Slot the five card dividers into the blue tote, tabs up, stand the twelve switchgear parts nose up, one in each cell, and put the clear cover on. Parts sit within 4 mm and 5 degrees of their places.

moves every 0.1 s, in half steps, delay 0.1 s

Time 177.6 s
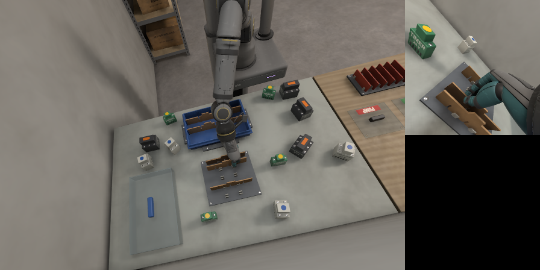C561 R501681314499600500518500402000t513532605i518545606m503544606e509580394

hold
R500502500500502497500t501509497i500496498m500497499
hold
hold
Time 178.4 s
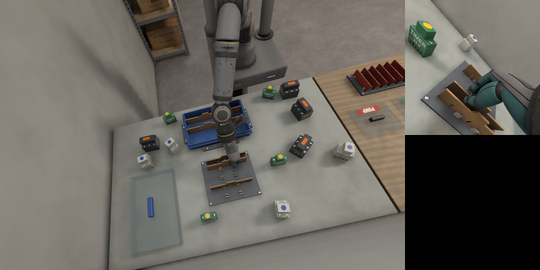C561 R500682314500600500517500401000t513533604i518544605m503544605e508580394

R499488498
R499470498
R500440500
R498418501500502500500
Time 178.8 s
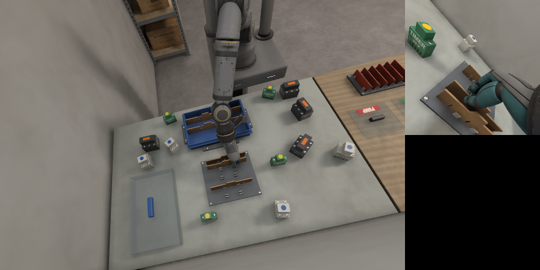C561 R500680314500600500517500401000t513533604i518544605m503545605e509579394

R493406510500512500500
R481412519500524500500
R474438529500536500500
R469468535500544500500
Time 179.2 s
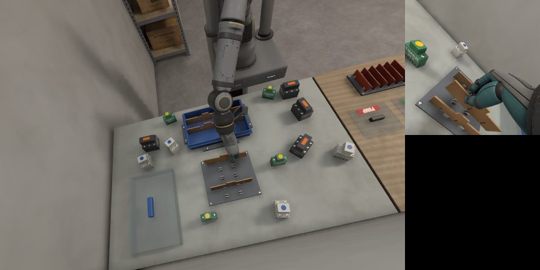C561 R499666316500600500512500401000t513533604i518544605m503545605e514574401

R467488536500548500500
R465498538500548500500
R465500538500548500500
R465502538502548499500
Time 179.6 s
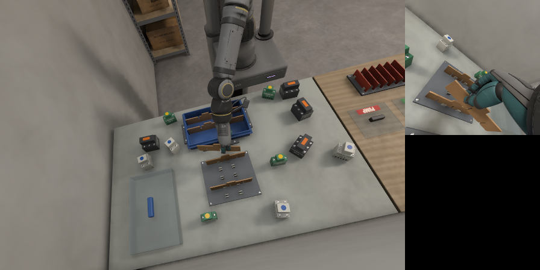C561 R494662322500600500485500401000t513533604i518544605m503545605e518570408

R465500538502550499500
R465500538500550500500
R465500538501550502500
R465500538501550502500
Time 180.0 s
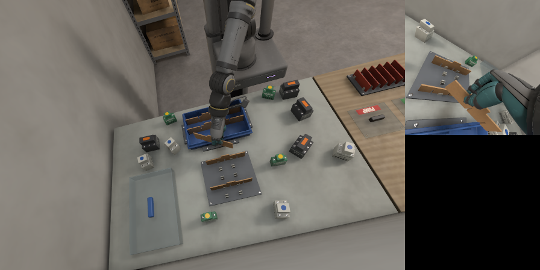C561 R488662328501600500458500409000t513533604i518544605m503545605e525570410

R464498536501550502500e576524489
R465498538500550500500e577530486
R464498536498548501500
R465498538498548501500
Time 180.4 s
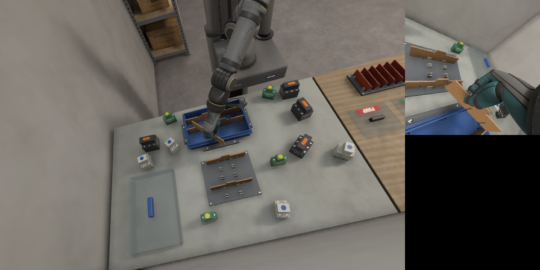C561 R482662335501600500434501425000t513533604i518544605m503544605e536573409

R464498539500548500500
R464498539500550500500
R465500538501550502500
R465502538501550502500
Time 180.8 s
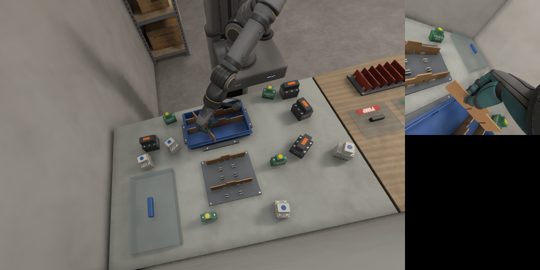C561 R477662341501600499416500446000t513533604i518544605m503544605e547579406

R465504538501548502500
R466508535500546500500
R473522527500536500500
R481536519502524499500
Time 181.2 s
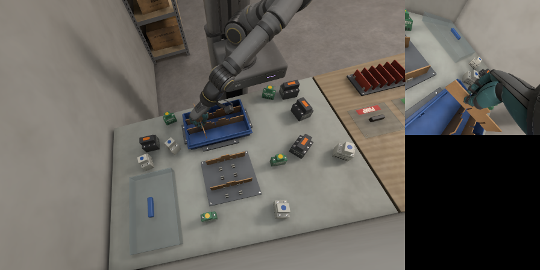C561 R471663347500600499404500472000t513533604i518544605m503544605e554587401

R490534510502512499500
hold
R498506501
Rt502509497m500496498
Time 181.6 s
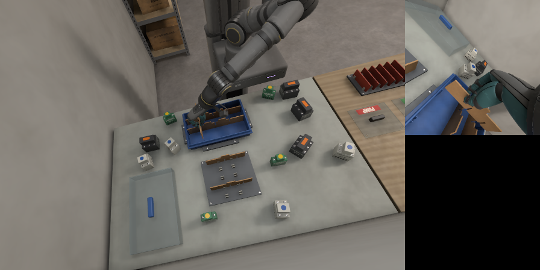C561 R468668350500600500402500483000t513533604i518544605m503544605e554591397

hold
hold
hold
hold
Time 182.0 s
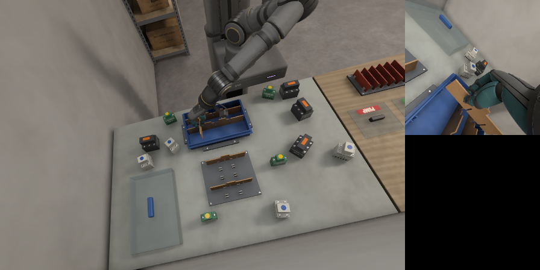C561 R468668350500600500401500483000t513533604i518545605m503544605e554591397

hold
Rt500507498i499496499
hold
hold
hold
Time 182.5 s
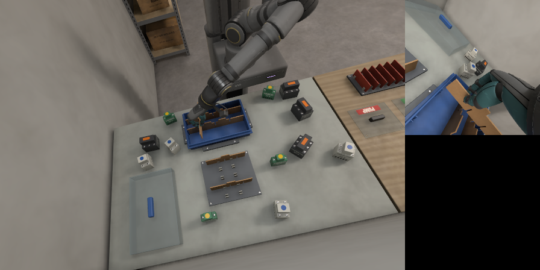C561 R468668350500600500402500483000t513533605i518545606m503544605e554591397

Rt499508498
hold
hold
hold
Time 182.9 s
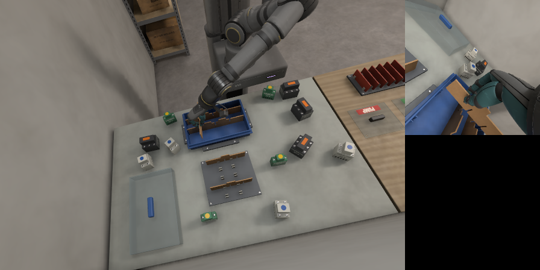C561 R468668350500600500402500483000t513533605i518545606m503544605e554591397

hold
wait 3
R500502497500494503500
R500506497498488504500
R500512497498484504500
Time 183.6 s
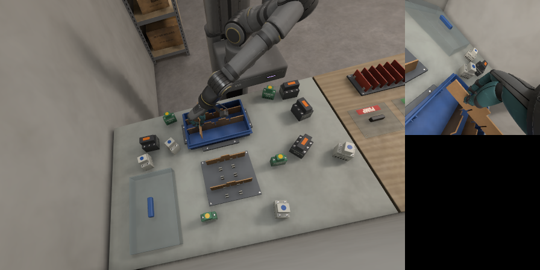C561 R468668350500600500402500481000t513533605i518545606m503544605e554591397

R502514499498484504500
R500512500500488503500
hold
hold
